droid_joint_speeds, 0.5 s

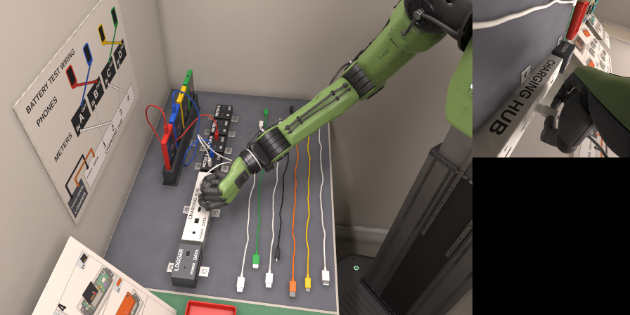R joints -19 29 95 -5 -54, 468 -370 60, 72 -60 -34, 61 79 -10, 5, tips 18 33 107, 18 59 108, 6 45 62, -10 43 56. Torso joints 819. Base. Camera 703 194 824, -36 -59 -73, -85 52 0

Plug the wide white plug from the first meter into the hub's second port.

[0.02, -0.01, -0.03, 0.01, -0.01, 1.00, 0.000, 0.000, 0.000, 0.000, 0.000, 0.000, 0.000, 0.000, 0.000, 0.000, 0.000, 0.000, 0.000, 0.000, 0.000, 0.000]
